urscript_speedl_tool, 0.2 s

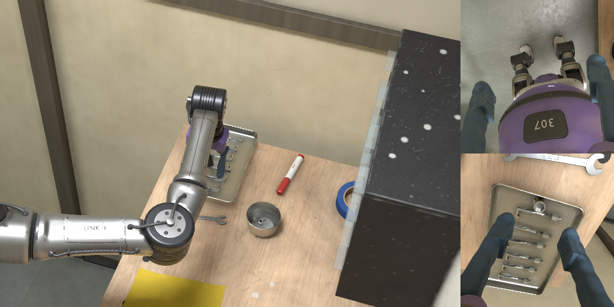R 5 1357 1130, 0 100 0, -97 0 25, 50. L -514 1201 1161, 0 100 0, 96 0 -28, 100. Camera 2342, 3 76 65, 100 -4 0

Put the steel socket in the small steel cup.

speedl(in_tool([-0.001, 0.009, 0.000, 0.01, 0.01, 0.07]), a=5) # right
rq_move(127) # right
speedl(in_tool([0.000, 0.000, 0.000, 0.00, 0.00, 0.00]), a=5) # left
rq_move(0) # left
